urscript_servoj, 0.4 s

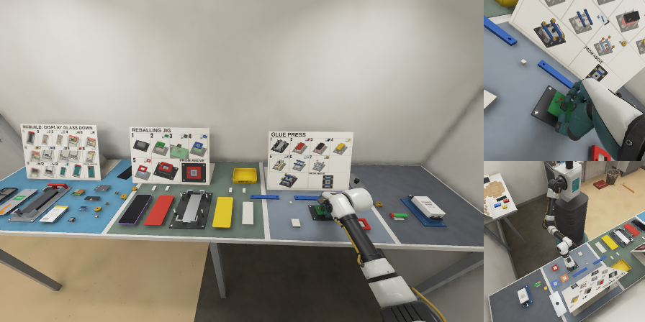R joints 12 36 91 28 -65 13, 503 -462 21, 0 0 -100, 98 -20 0, 11, tips 17 28 106, 18 64 108, 6 44 64, -10 42 58, -22 42 52. Torso joints 363. Base. Camera 91 -20 657, 79 -14 -60, -17 -99 0
servoj([0.2132, 0.6299, 1.5832, 0.4905, -1.1363, 0.2249])
rq_move(226)
set_thumb([0.017, 0.028, 0.106])
set_index([0.018, 0.064, 0.108])
set_middle([0.006, 0.044, 0.064])
set_ring([-0.010, 0.042, 0.058])
set_little([-0.022, 0.042, 0.052])
set_torso([0.363])
set_base([0.000, 0.000, 0.0000])

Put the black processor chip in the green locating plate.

servoj([0.2031, 0.6357, 1.5910, 0.4942, -1.1336, 0.2298])
rq_move(230)
set_thumb([0.018, 0.030, 0.106])
set_index([0.018, 0.063, 0.108])
set_ring([-0.010, 0.041, 0.058])
set_base([0.000, 0.000, 0.0005])
